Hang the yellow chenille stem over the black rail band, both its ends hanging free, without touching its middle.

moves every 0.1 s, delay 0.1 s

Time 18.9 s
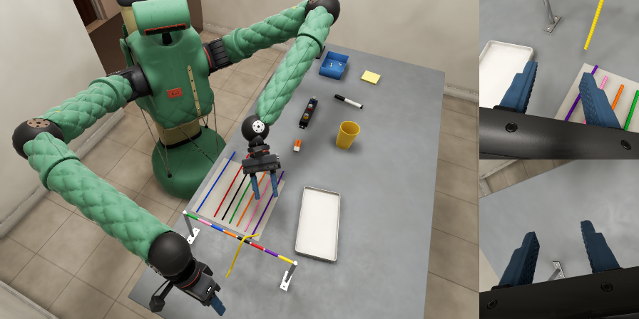C554 R483699282538587468425550544048e362649379 L520699359516556419407536506048e570626508

hold
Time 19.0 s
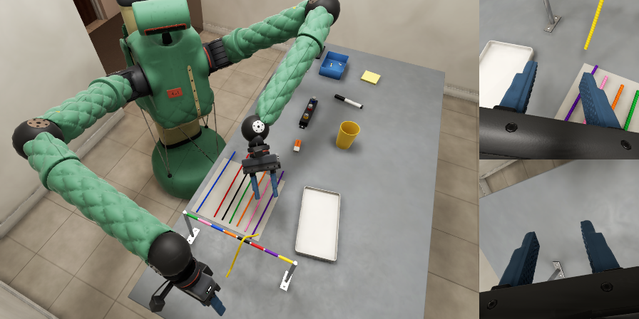C554 R483699282538587468425550544048e362649379 L520699359516556419407536506048e570626508

done
